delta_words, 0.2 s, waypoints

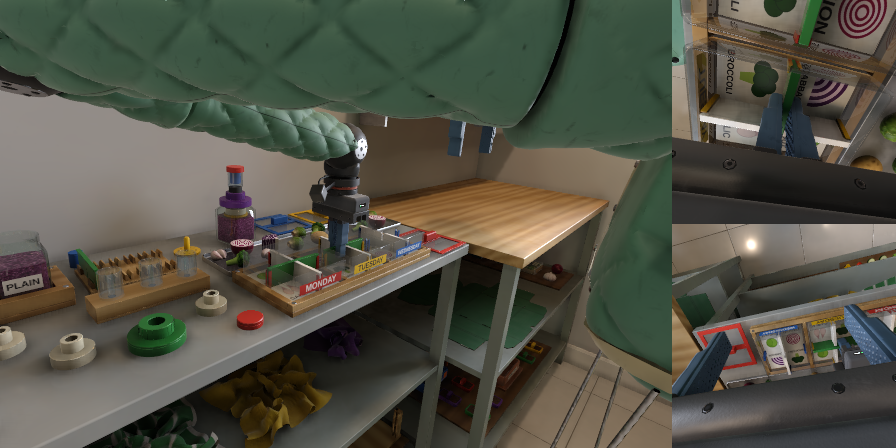R 239 54 687, 0 100 0, -69 0 -73, 110. L 20 280 743, 0 100 0, -73 0 69, 6. Base. Camera 1164, 2 29 96, 100 -6 0

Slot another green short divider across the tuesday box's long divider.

R down 1 L right 1 down 2 close 6 B500500500
